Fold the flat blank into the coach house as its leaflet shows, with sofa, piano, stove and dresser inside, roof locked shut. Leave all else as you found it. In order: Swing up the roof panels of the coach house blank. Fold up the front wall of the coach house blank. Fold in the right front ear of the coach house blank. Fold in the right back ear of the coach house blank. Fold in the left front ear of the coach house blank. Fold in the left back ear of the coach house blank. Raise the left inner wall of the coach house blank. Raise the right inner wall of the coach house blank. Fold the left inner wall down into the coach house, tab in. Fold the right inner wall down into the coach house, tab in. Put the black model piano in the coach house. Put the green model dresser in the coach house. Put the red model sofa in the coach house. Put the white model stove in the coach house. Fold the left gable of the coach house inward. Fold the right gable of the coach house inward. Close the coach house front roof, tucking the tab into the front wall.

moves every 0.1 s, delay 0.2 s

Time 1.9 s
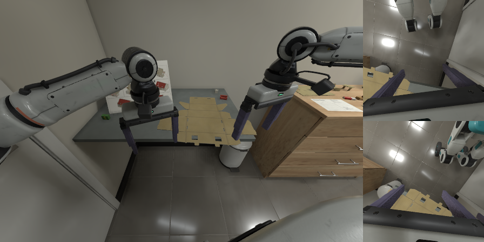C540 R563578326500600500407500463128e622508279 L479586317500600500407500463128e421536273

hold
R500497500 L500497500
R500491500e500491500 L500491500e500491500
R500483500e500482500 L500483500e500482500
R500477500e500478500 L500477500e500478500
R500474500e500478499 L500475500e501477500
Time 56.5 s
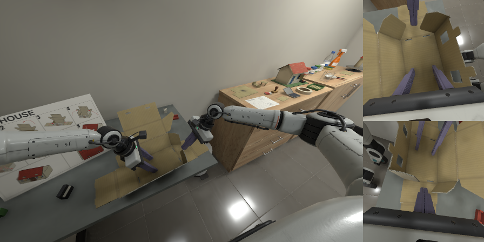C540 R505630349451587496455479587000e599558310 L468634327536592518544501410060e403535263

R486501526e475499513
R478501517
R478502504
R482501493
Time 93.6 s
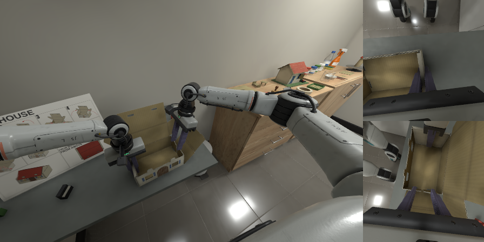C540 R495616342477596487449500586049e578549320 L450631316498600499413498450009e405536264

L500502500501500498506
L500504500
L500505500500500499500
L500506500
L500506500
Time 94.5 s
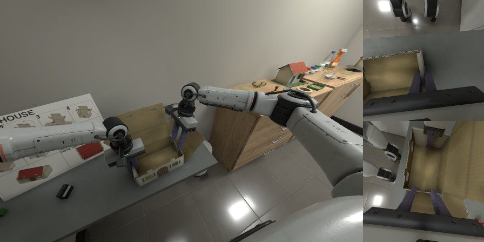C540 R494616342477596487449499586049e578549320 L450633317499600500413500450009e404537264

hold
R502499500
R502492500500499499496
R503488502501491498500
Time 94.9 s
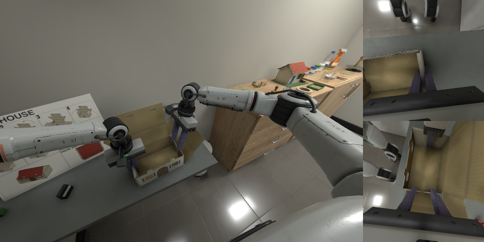C540 R495616342477596487449499586049e578549320 L450633317499600500413500450009e404537264

R507488505503480496488
R512485510506467494500
R518481513509455493483
R523481516510449494500e498481501
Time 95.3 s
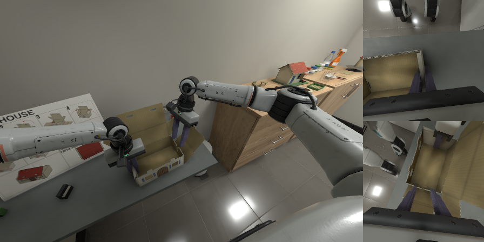C540 R497611343484598487432499573049e577547321 L450633316499600500413499450009e404537264

R527485518509448497477
R532489520507451501500
R535493521505455506487
R538499523500463514500
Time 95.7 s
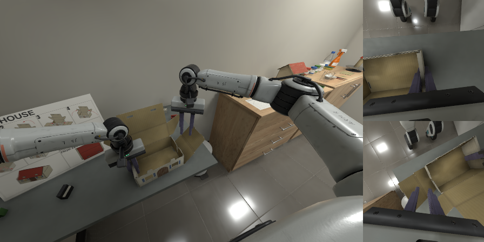C540 R508604351497600495400497505026e576540321 L450633316499600500413500450009e404537264

R538507523495472518496
R528521517495482515500
R514532509497490510500
R502529502498496505500
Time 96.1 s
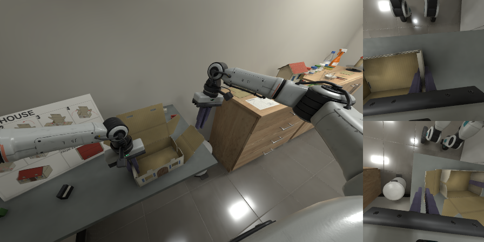C540 R524605360479597488413476457012e591543316 L449633316499600500413499450009e404537264

R496520499
R495513498
R496509498
R498505500
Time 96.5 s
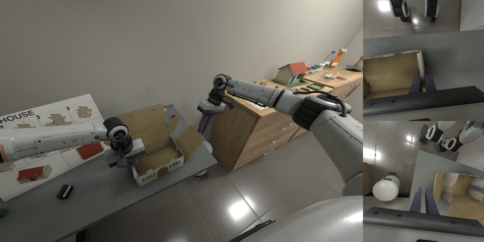C540 R525615361473595484418469453012e593549315 L450633316499600500413499450009e404537264

hold
hold
R495499497500499501500
R489496494500499500507
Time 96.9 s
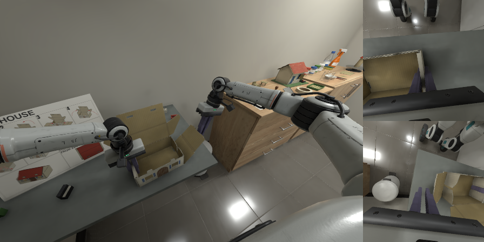C540 R525617360473595484417469453012e592549315 L450633316499600500413499450009e404537264

R484486491503500495500
R480476490506500489528
R479474489507500487500
R480478489507500487523
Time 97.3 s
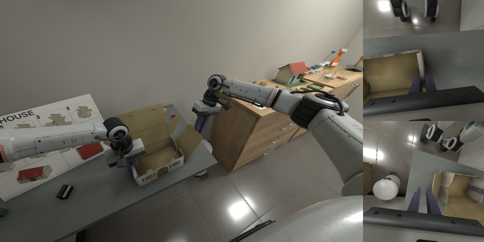C540 R520612357478597488416475451028e591548316 L450633316499600500413499450009e404537264

R480485489506500488500e473483510
R478492488505500490500
R479496489503500494500
R481499491
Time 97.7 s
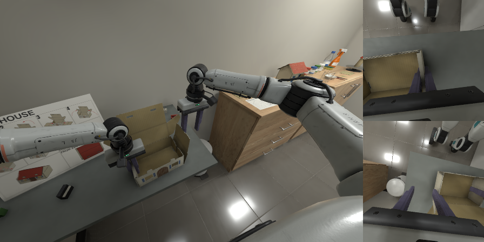C540 R510604352497600498414496450061e581540320 L450633316499600500413499450009e404537264

R481502491
R480505490
R479509489
R479512488
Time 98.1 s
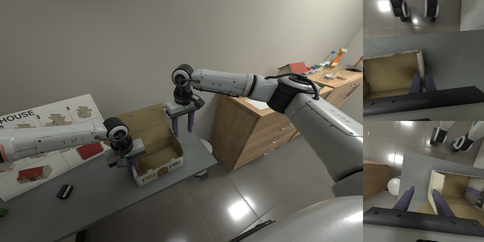C540 R502603347501600500413501450061e573539322 L450633316499600500413499450009e404537264

R481515490
R484518492
R488520494
R492521496499499501497
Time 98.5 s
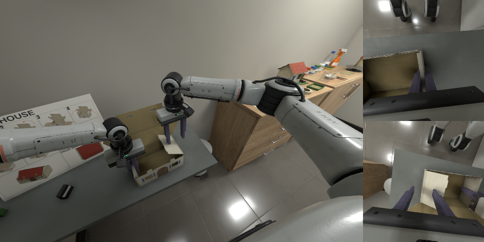C540 R494609342501600500413501450061e566541322 L450633316499600500413500450009e404537264

R495519498
R497518499500500500494
R499517500
R500518501
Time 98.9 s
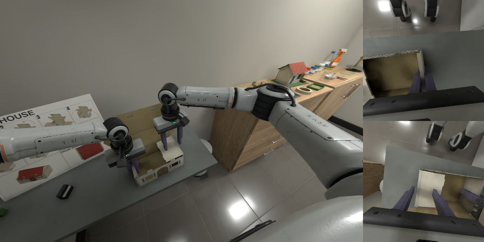C540 R491617340500600500414500449061e564545322 L450633316499600500413499450009e404537264

R502519502500500500493
R502518502
R502513501
hold
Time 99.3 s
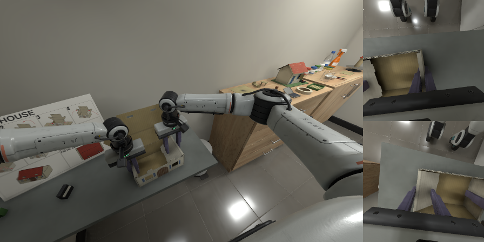C540 R491624340500600500414500449048e563548322 L450633317499600500413500450009e404537264

hold
hold
R502508502500500500492
R503514503500500500483
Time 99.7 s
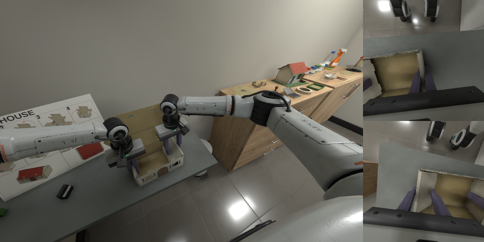C540 R491626340500600500414500449049e564550322 L450633316499600500413499450009e404537264

R504516503
R504514503500500499474
R503510502
R504510502499500500490
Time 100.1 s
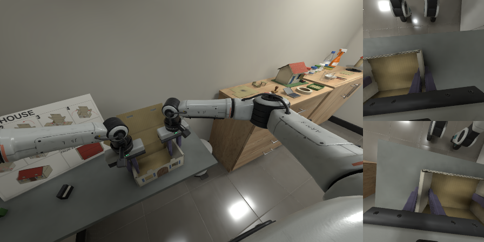C540 R493630341500600501414500450028e564552322 L450633317499600500413499450009e404537264

R505510503499500499490
R505509503500500498490
R505508504501500498490
R506507504501500497490
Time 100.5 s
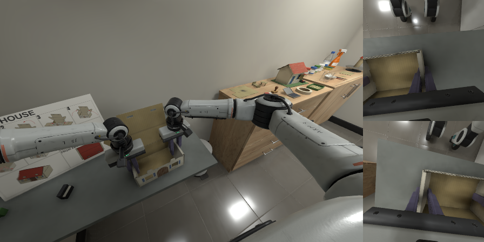C540 R493630342498600499414498450024e566552322 L450633317499600500413500450009e404537265

R505506504501500497490
R505505503
hold
hold
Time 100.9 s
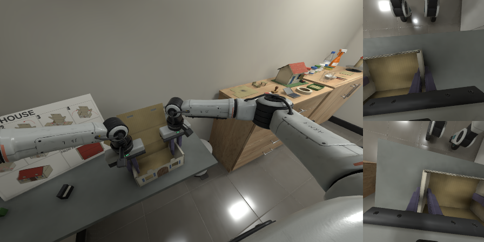C540 R494630342497600499414497450022e566552322 L450633317499600500413500450009e404537265

hold
R502502502501500497510
R499500500501500497517
R496501498
R494503497501500498520
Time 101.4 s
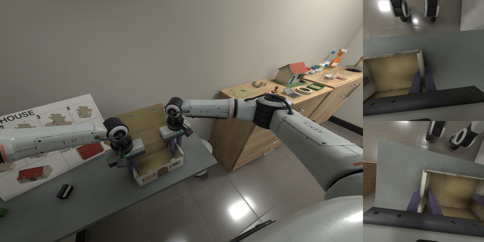C540 R494630342498600499414498450021e566552321 L450633317499600500413500450009e404537265

R496505499
R498505500
hold
R500501501500500500494
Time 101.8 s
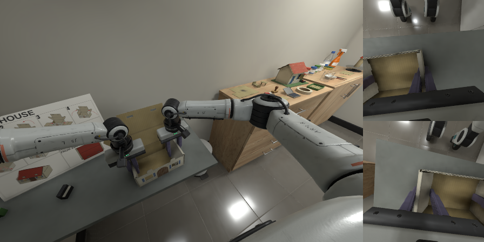C540 R492631341500600500413500450042e564552322 L450633317499600500413500450009e404537264

R502501502
R503501502500500500490
R503500503500500500489
R503499503499500500490
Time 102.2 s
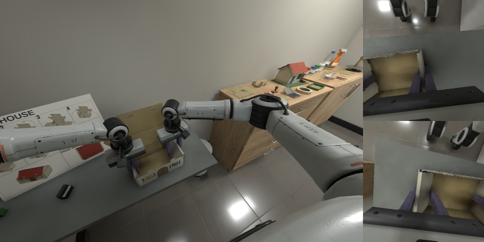C540 R492632341500600500413500450037e564552321 L450633316499600500413500450009e404537264

R503499503500500500490
R504499503500500499490
R504499503500500499490
R503499503500500499490
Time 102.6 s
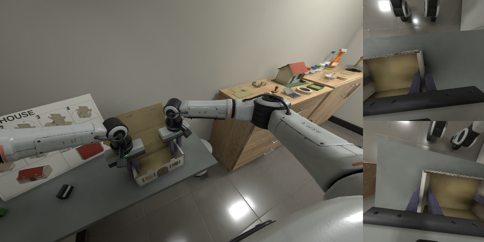C540 R494631342499600500414499450022e565552321 L450633317500600501413500450009e404537264

R502498502500500499491
R501498501501500499493
R499498500501500500495
R499499500500500500495
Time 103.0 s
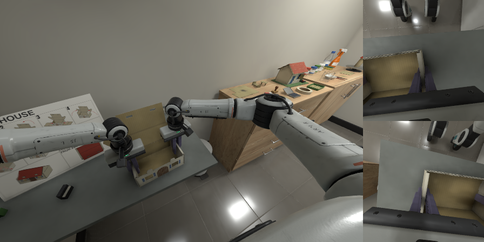C540 R495630343500600499414499450010e566552321 L450633317500600501413500450009e404537264

R499499500500500500495
hold
hold
R498502500499499501506
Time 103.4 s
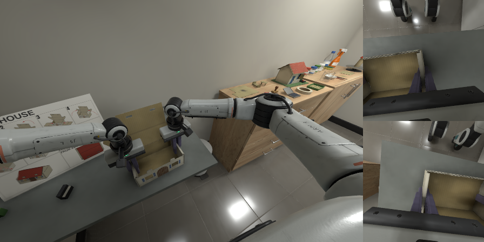C540 R495630343501600500413501450008e566552321 L450633317500600501413501450009e404537264

R498505500
R499507500
R499508499
R499509499500500500500
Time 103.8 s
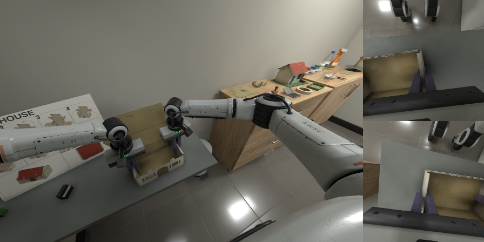C540 R495631343501600500414501450008e565552321 L450633317500600500413500450009e404537264

R499512499
R499513499
R499513499499500500506
hold
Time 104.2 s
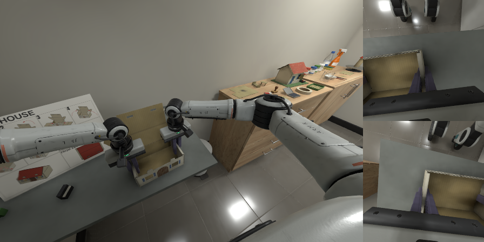C540 R495632343500600501414500450009e566553322 L450633317500600500413500450009e404537265

hold
hold
R499504499499500500520 L499502500499500500521
R499500500499500500528 L498498500499500500529
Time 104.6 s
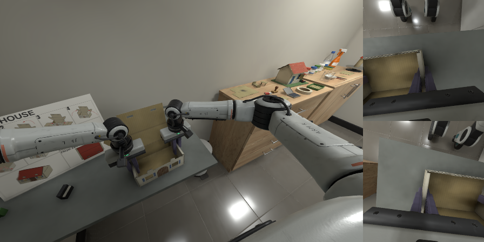C540 R495633343500600501414500450009e566553321 L450633317500600500413500450009e404537265

R500492502 L498494500
R501489500 L500489499500500500530
R501485499 L501484500
R500478500500500500505 L500477500500499500504
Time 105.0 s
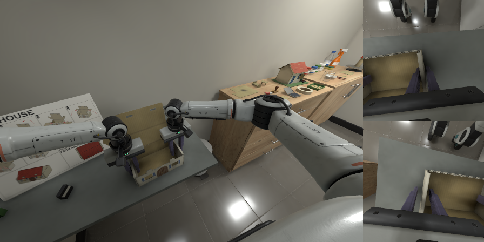C540 R495632343500600500414500450037e566552321 L449632316500600500413500450030e404536264

R500465500500502500500 L499462501500498500500
R502456499499505500500 L496451501500496500504
R507459498497515499500 L485456500500490500500
R511470497496526499500 L473470497499482500506
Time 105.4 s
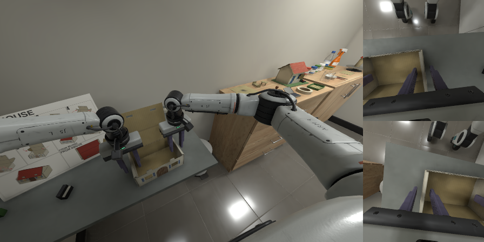C540 R495621343500600500413500451042e567548321 L449620316500600500414500449043e402531262

R517484498495538499500 L458488490499474500500
R523495499493547500500 L447503483500468500505e470497470
R526501501492552501500 L442512479500466500500e469501466
R529503503493552502497 L441516478500466500505e471504464
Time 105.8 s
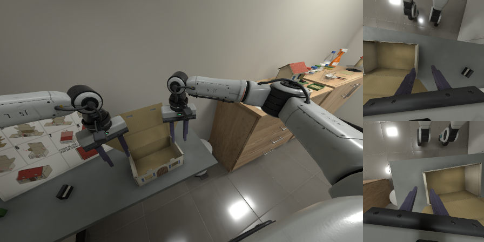C540 R500607342500600495401499487042e571542321 L438607314500600500431500428053e395524254

R533503506494550503500 L441519477500465501500
R533502507494545503500e540499485 L443520477499466501505
R526502506496532503500 L445521479499468500500
R517501504498519502500 L449520481500470500500
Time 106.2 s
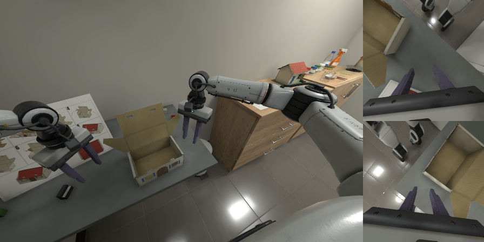C540 R513608343489599488421499561042e587544317 L412613305500600501477501403063e382525238

R510500503499511501500 L463514486500479501500
R506501502499506500500 L478508492500488501500
L489504497500493501500e499499498
R501501500 L493503498500496500503
